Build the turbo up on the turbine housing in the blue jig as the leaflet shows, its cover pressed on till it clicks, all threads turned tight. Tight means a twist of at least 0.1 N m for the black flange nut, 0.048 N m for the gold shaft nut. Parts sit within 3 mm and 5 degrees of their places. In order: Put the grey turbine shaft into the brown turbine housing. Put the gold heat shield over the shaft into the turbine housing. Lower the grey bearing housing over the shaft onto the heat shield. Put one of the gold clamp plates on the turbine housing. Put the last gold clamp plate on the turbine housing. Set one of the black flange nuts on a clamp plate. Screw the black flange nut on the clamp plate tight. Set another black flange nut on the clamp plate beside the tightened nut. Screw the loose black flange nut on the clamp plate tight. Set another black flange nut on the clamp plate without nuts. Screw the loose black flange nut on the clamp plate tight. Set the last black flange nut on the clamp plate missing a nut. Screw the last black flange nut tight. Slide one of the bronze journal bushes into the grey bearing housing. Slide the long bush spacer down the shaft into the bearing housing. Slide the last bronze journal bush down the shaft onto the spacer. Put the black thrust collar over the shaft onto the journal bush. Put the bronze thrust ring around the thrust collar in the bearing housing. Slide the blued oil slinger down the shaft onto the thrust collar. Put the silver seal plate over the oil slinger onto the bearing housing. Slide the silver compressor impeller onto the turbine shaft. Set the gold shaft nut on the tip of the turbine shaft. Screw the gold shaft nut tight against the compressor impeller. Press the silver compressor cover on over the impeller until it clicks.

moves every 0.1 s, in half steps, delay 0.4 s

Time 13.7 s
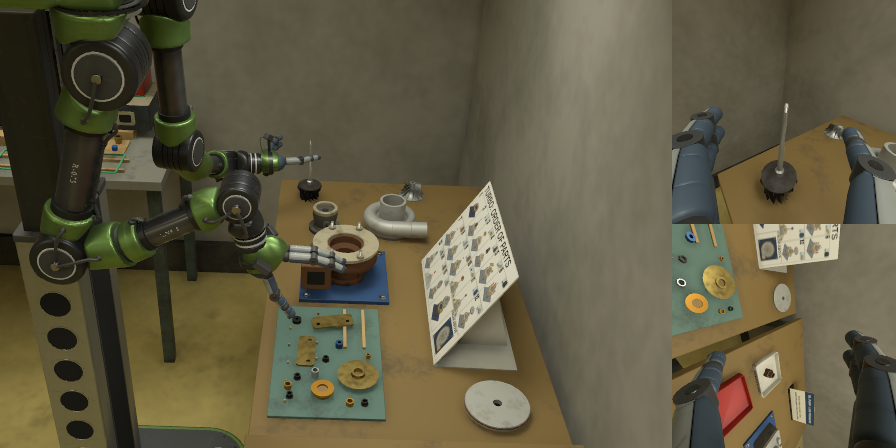C532 R503714536579561500561421500126t500425646i512574647m488574647e389697536 L485750753564504577577500436126t500575645i512426647m488426647e420702651

L501500499t500488500i500512500m500512500
Lt500488500i500512500m500512500
L503500497t500489500i500511500m500511500
Lt500489500i500511500m500511500
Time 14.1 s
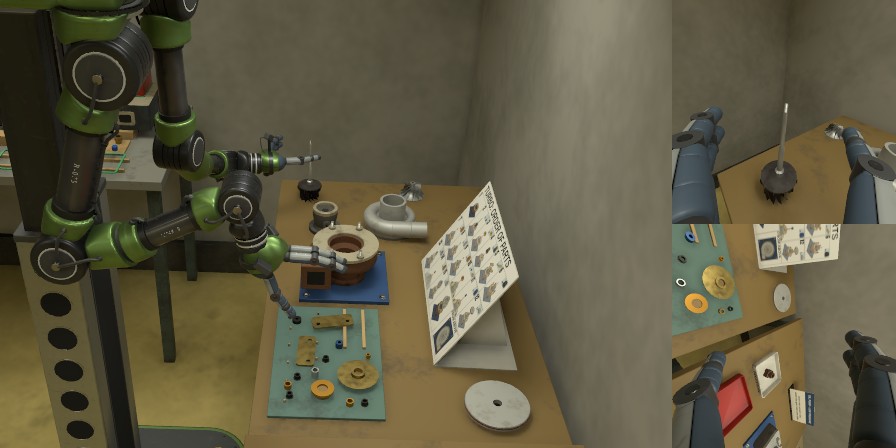C532 R503714536579561500561421500126t500425646i512574647m488574647e389697536 L485750753564504577577500436126t500575645i512426647m488426647e420702651

Lt500489500i500511500m500511500
Lt500489500i500511500m500511500
Lt500489500i500511500m500511500
Lt500489500i500511500m500511500
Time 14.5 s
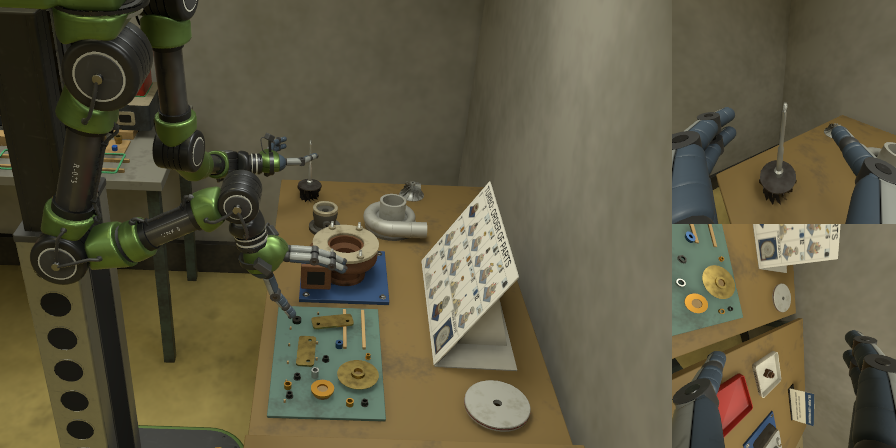C532 R503714536579561500561421500126t500425646i512574647m488574647e389697536 L485750753564504577577500436104t500561646i512440647m488440647e420702651

Lt500489500i500511500m500511500
Lt500489500i500512500m500512500
Lt500489500i500512500m500512500
Lt500488500i500512500m500512500
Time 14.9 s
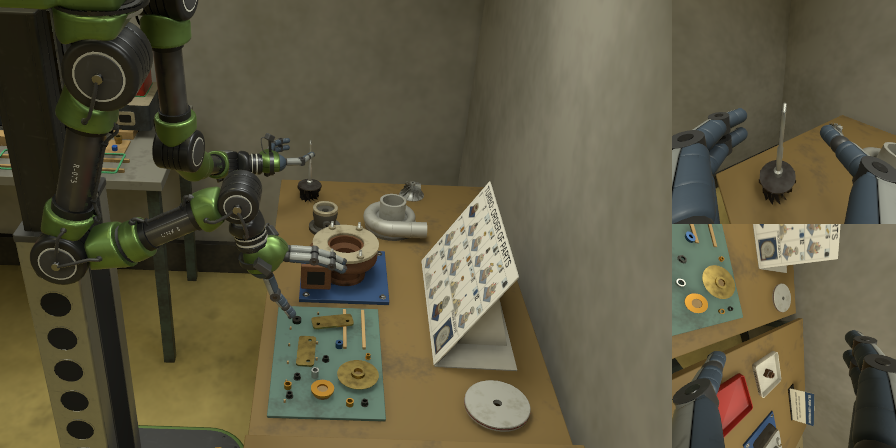C532 R503714536579561500561421500126t500425646i512574647m488574647e389697536 L485750753564504577577500436078t500548646i512453647m488453647e420702651

Lt500495499i500504499m500504499
Lt500479494i500516496m500516496
Lt500495499i500503499m500503499
Lt500480493i500516496m500516496
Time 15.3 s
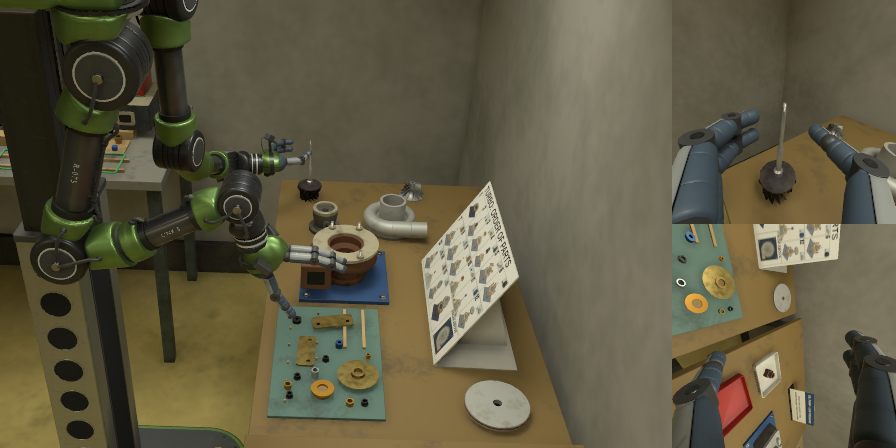C532 R503714536579561500561421500126t500425646i512574647m488574647e389697536 L485750753564504577577500436051t500535646i512467647m488467647e420702651

L500500500t500507503i500497502m500497502
L503502506
L509506513t500511504
L519512523
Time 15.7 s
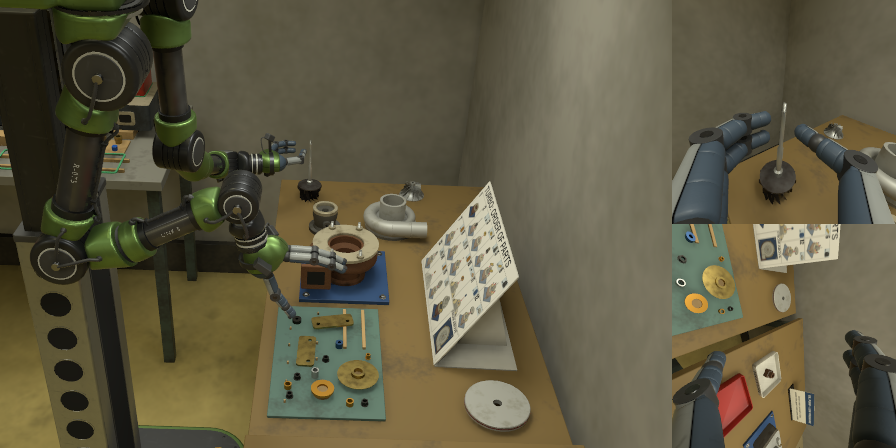C532 R503714536579561500561421500126t500425646i512574647m488574647e389697536 L485750753564504577577500436026t500521643i512477645m488477645e420702651

L526518533
L531522539
L531520539
L526516531
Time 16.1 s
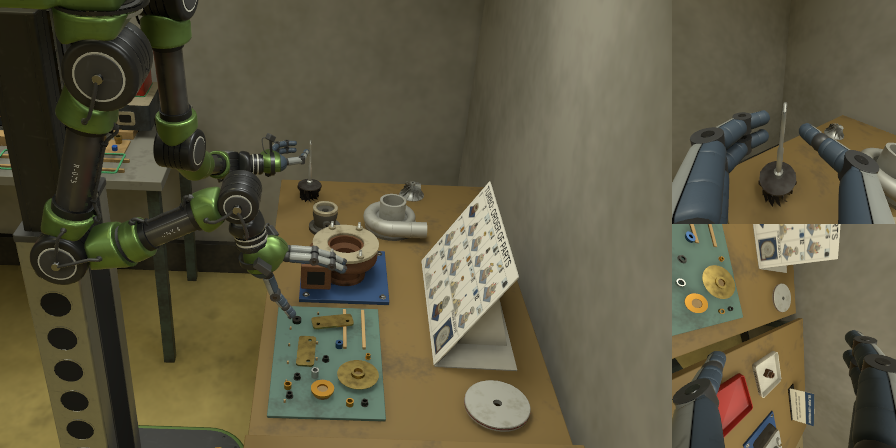C532 R503714536579561500561421500126t500425646i512574647m488574647e389697536 L486751754564503577577500436033t500526646i512476647m488476647e420701652

L516510520
L508506509
L503500503
hold
